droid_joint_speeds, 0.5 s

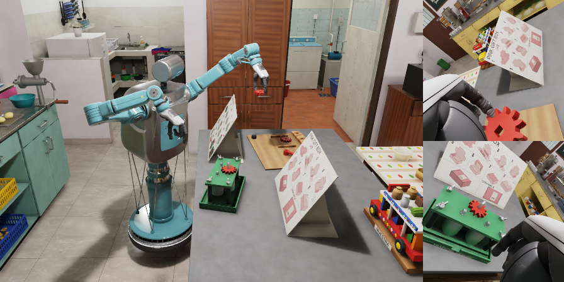R joints 152 71 -113 116 90 -79 44, 490 -330 246, 0 1 -100, 100 0 0, 42, tips 15 8 125, 15 86 125, 6 43 74. L joints 144 29 -107 62 112 -76 16, 618 194 368, -1 -1 -100, -95 30 1, 31, tips 15 -15 124, 15 -77 126, 6 -45 63. Torso joints 227. Base. Camera 1433 -1360 854, -54 74 -41, 81 59 -1

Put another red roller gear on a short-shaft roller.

[0.00, 0.00, 0.00, 0.00, 0.00, 0.00, 0.00, 0.57, 0.000, 0.000, 0.000, 0.000, 0.000, 0.000, 0.000, 0.000, 0.000, 0.03, -0.72, -0.04, -1.00, -0.10, -0.36, 0.24, 0.83, 0.000, 0.000, 0.000, 0.000, 0.000, 0.000, 0.000, 0.000, 0.000, 0.000, 0.000, 0.000, 0.000]
